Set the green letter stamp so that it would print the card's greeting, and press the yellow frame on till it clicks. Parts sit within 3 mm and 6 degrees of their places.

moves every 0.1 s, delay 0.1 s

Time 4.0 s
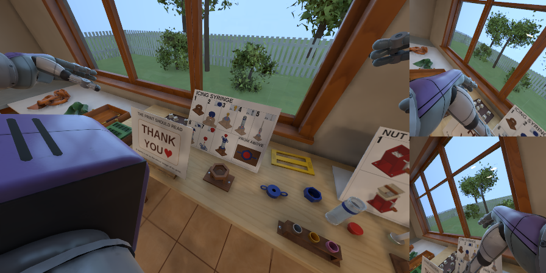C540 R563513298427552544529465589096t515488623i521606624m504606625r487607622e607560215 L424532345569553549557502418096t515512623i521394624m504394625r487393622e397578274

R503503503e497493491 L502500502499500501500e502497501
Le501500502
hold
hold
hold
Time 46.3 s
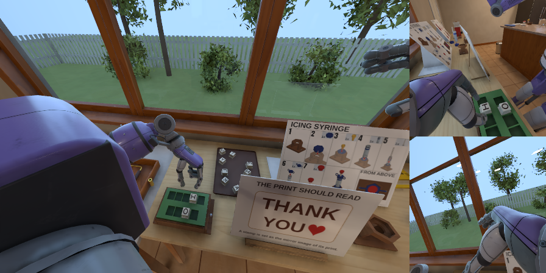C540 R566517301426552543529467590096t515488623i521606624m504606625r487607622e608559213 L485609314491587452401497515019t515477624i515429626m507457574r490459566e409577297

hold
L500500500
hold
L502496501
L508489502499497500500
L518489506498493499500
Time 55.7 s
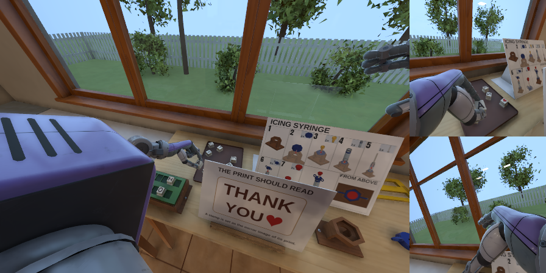C540 R566517301426552543529467590096t515488623i521606624m504606625r487607622e608559213 L489606335558579479453512412008t515469624i516437625m507455563r490457556e404587268

L454498489493489513500
L452501488492489513500
L452500488491491513500
L459507490492494511500
L469515492494496509500
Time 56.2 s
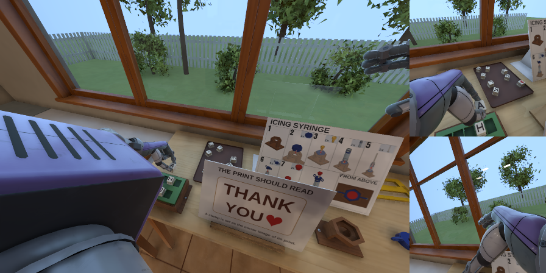C540 R566517301426552543529467590096t515488623i521606624m504606625r487607622e608559213 L465605329543587478470491405008t515469624i516437625m507455563r490457556e395578257

L482519496496498506500
L493517499
L499510500
hold
hold
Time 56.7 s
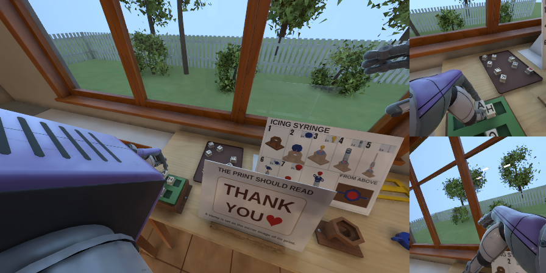C540 R566517301426552543529467590096t515488623i521606624m504606625r487607622e608559213 L458612328538589475473485405008t515469624i516437625m507455563r490457556e394576253

L500501500
L500503500
L499505500
L499506499500501499500
L499506499
L499506500500501499500
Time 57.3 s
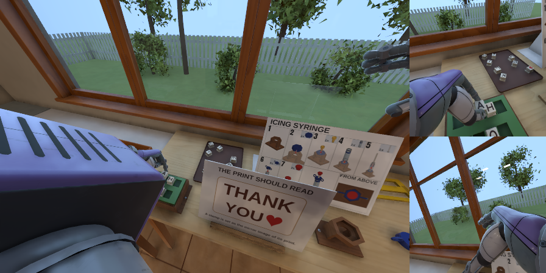C540 R566517301426552543529467590096t515488623i521606624m504606625r487607622e608559213 L458614327539589475472485405008t515469624i516437625m507455563r490457556e394576253

L499506500
L500506500
L500505500
L500505500
L500505500
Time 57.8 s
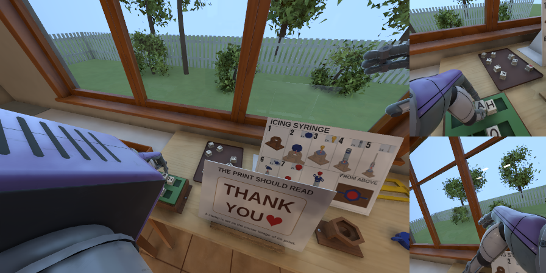C540 R566517301426552543529467590096t515488623i521606624m504606625r487607622e608559213 L458617327539588474471485405008t515469624i516437625m507455563r490457556e395577252

L500505500
L501504500
L502502501
L502501502
L503500502
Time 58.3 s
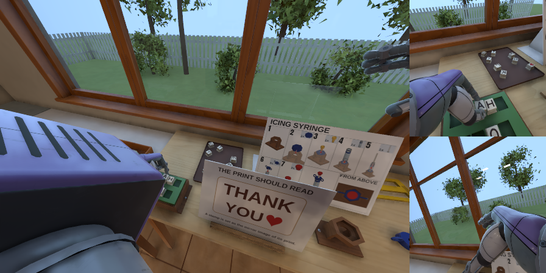C540 R566517301426552543529467590096t515488623i521606624m504606625r487607622e608559213 L458619328539588474471485405008t515469624i516437625m507455563r490457556e396578252

L502501501501500496500
L499503499503500489500
L496505498505500485500
L495506497506500484500
L495505498505500487500
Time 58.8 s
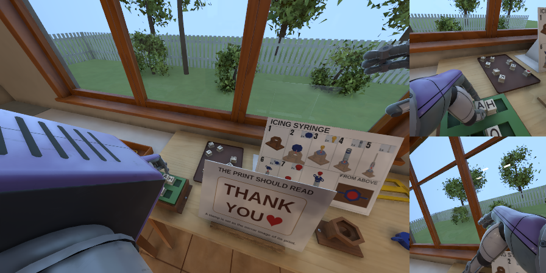C540 R566517301426552543529467590096t515488623i521606624m504606625r487607622e608559213 L458620328552583478470494405008t515470624i516437625m507455563r490457556e397580248

L497504498
L499502499501500498500
hold
hold
Lt504477492i504522492
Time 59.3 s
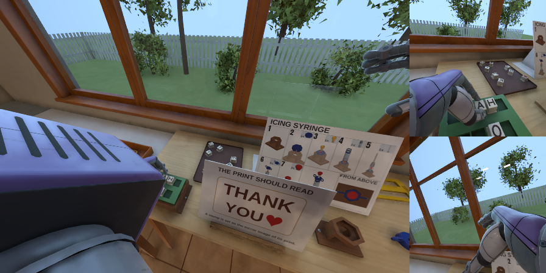C540 R566517301426552543529467590096t515488623i521606624m504606625r487607622e608559213 L457621327559579481469500405008t515469624i516437625m507455563r490457556e400582243

Lt501492498i501508498
Lt499501500i499500500
Lt499501500i499499500
Lt499502500i499499500
L500501500t500502500i500498500
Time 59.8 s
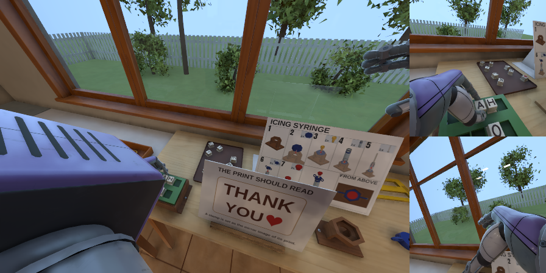C540 R566517301426552543529467590096t515488623i521606624m504606625r487607622e608559213 L457621327559579481469500405012t515472624i516435626m507455563r490457556e400582243

Lt500506500i500495500m500500502r500501502
Lt500505500i500495499m500501506r500501505
Lt500503500m500502507r500501505
Li500499500m499501507r500501506
L500499500m499500505r500501505
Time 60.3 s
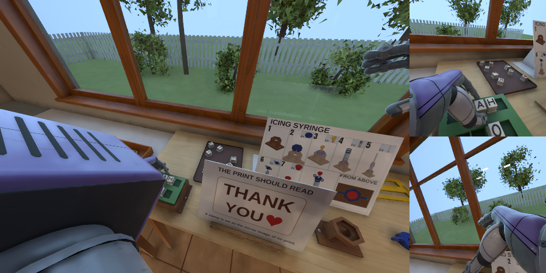C540 R566517301426552543529467590096t515488623i521606624m504606625r487607622e608559213 L457621327559579481469500405019t515477624i516429625m507457569r490458561e400582243

L500496500m500499504r500501504
L500493500i499501500
L498488500m500500501
L495484499
L487482497
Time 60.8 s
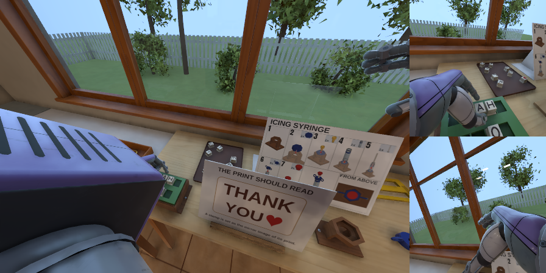C540 R566517301426552543529467590096t515488623i521606624m504606625r487607622e608559213 L457618327558579481469500405019t515477624i515429626m506456574r490460565e399581243

L481482495
L479484494
L483487495
L491493498
hold
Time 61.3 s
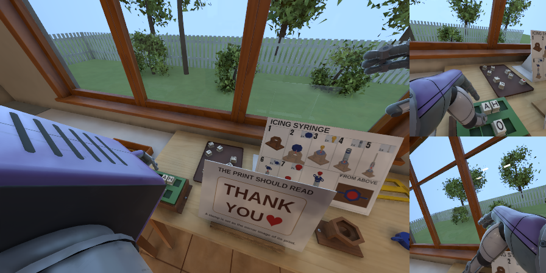C540 R566517301426552543529467590096t515488623i521606624m504606625r487607622e608559213 L448610325558579481470500405019t515477624i515430626m506457574r490460565e397576239

L500500500
hold
L500499500
L505492502501502500500
L512486506502504499500
L526492514503509498500
L539502522504514498500
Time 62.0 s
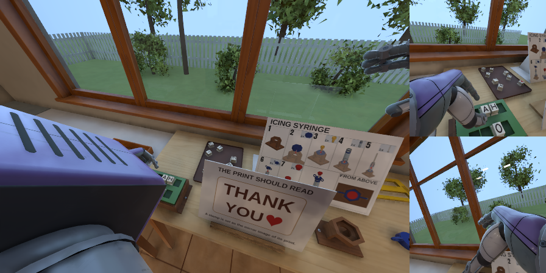C540 R566517301426552543529467590096t515488623i521606624m504606625r487607622e608559213 L450607326558579481467501406019t515477624i515430626m506457574r490460565e396576241

L544503529503518498500
L544501533502518499500
L545506533501518500500
L545514529500518501500
L543518524499518502500
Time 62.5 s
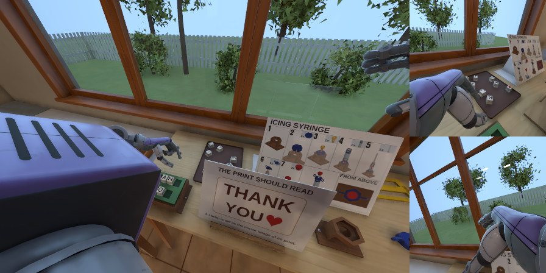C540 R566517301427553543529467590096t515488623i521606624m504606625r487607622e608559213 L471608339553578467441506419019t515477624i515430626m506457574r490460565e397578271

L540518521498518502500
L534518517498516503500
L526517512498513503500
L517517507499508502500
L508516503
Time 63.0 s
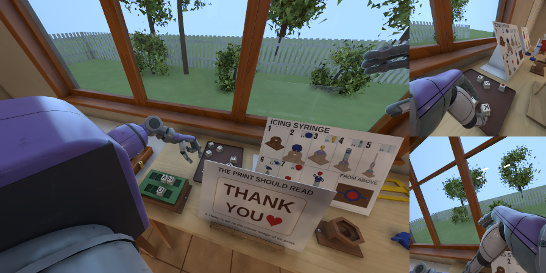C540 R566517301427553543529467590096t515488623i521606624m504606625r487607622e608559213 L489617349537579450420500441019t515477624i515430626m506457574r490460565e411578298

L502511500500501500500
hold
hold
hold
L510504496501499500500
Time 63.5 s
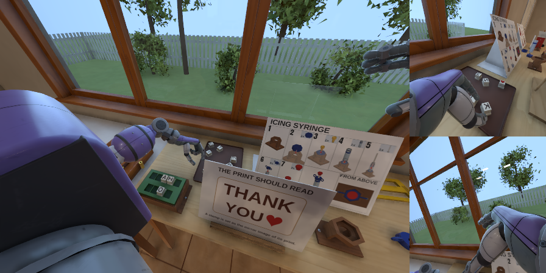C540 R566517301426552543529467590096t515488623i521606624m504606625r487607622e608559213 L491622349535578449418500443019t515477624i515430626m506457574r490460565e415580300

L520508492
L523515491
L519519493
L511520496
L504515498
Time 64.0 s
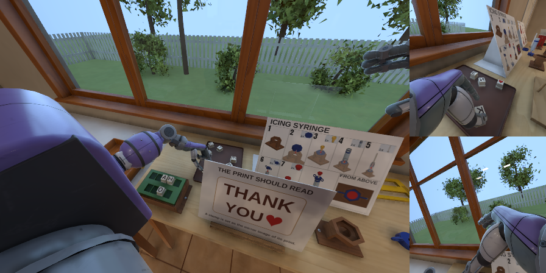C540 R566517301426552543529467590096t515488623i521606624m504606625r487607622e608559213 L500628346535579449418500443019t515477624i515430626m506457574r490460565e418584299

L500512500
L499509500
L500505500
L500502500
hold
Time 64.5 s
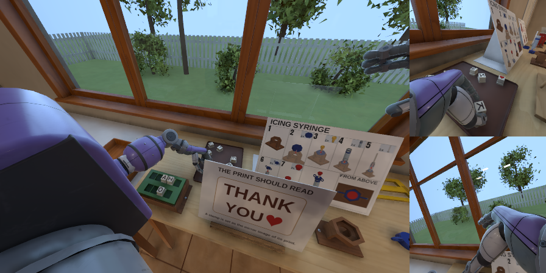C540 R566517301426552543529467590096t515488623i521606624m504606625r487607622e608559213 L500633346535579450418500443019t515477624i515430626m506457574r490460565e421587298

Lt500495500i500506500
Lt500490500i501512500
Lt499489501i500506500
Lt499500500i500504499
Lt501491497i502513496m500500499r500500499
Lt502480492i504525491m500500497r500500497
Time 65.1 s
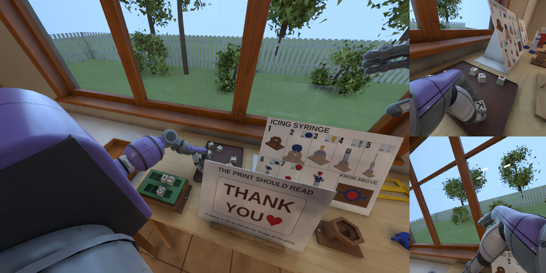C540 R566517301426552543529467590096t515488623i521606624m504606625r487607622e608559213 L500633346535579450418500443010t515471625i515435626m506457574r490460565e421587298

Lt504469487i506530486
Lm500500497r500500497
L500498500i506530486m500500497r500500497
L500495500t503470488m500500497
L500487500m500500497r500500497
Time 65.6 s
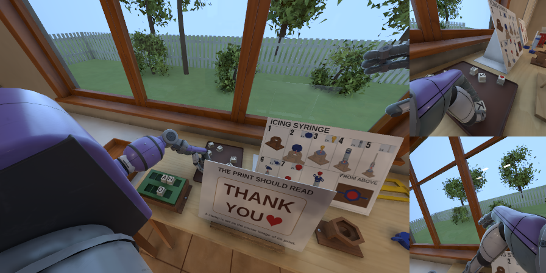C540 R566517301426552543529467590096t515488623i521606624m504606625r487607622e608559213 L500633346535579450418500443008t515471624i515438625m506456570r490460561e421587298

L500478500
L500471500m500500497r500499497
L500467500
L500473500m500500497
L500486500m500499498r500499499
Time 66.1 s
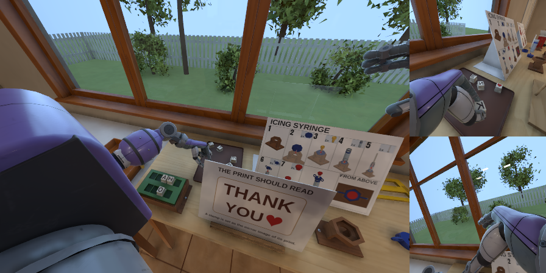C540 R566517301426552543529467590096t515488623i521606624m504606625r487607622e608559213 L500621346535579450418500443008t515471624i515438625m506456565r490459557e417583299

hold
hold
L492492500501497500500
L481485500503494500500
L465481498505489500500
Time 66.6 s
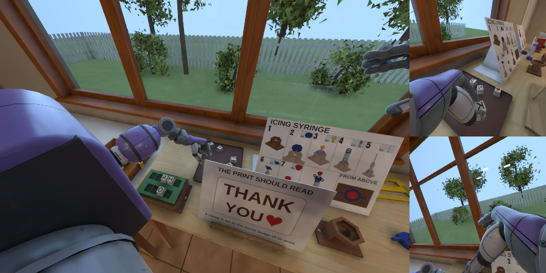C540 R566517301426552543529467590096t515488623i521606624m504606625r487607622e608559213 L499617346536579451419500442009t515471624i515438625m506455563r490458556e415581299

L453482494506484500500
L447481488507482501500e462490447
L446482484508482502500
L446488481507482502500
L446495479507482502500
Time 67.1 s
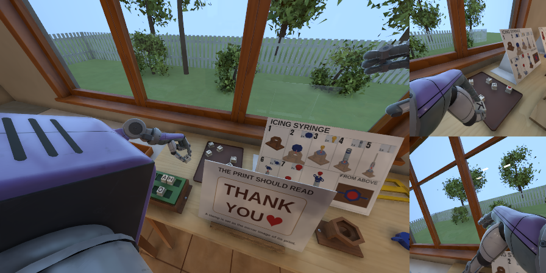C540 R566517301426552543529467590096t515488623i521606624m504606625r487607622e608559213 L477607343545584471437508423009t515471624i515438625m506455563r490458556e397575278

L446500478506481502500
L446503478505481502500
L454511481503484502500
L466519486502488502500
L480523493501493502500
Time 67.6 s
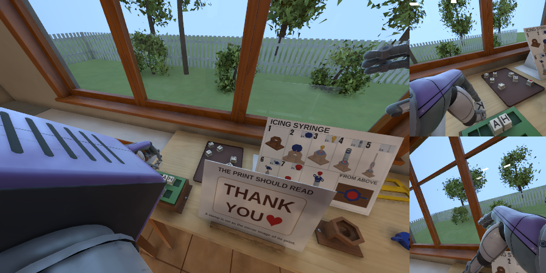C540 R566517301426552543529467590096t515488623i521606624m504606625r487607622e608559213 L451607333548588495464515408009t515471624i515438625m506455563r490458556e396577244

L491520497
L498511500
Lt504469488i506530487m500500499r500499500
hold
hold
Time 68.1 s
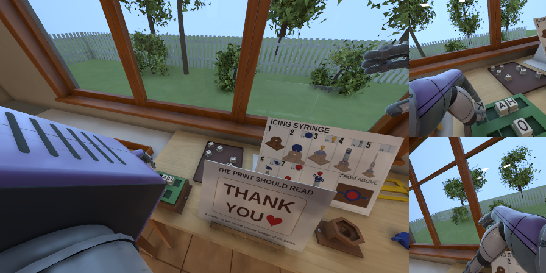C540 R566517301426552543529467590096t515488623i521606624m504606625r487607622e608559213 L445615331547588499470515406009t515471624i515438625m506455563r490458556e399578237

hold
L500502500
L499503500499500499500
L499505500
L499505500
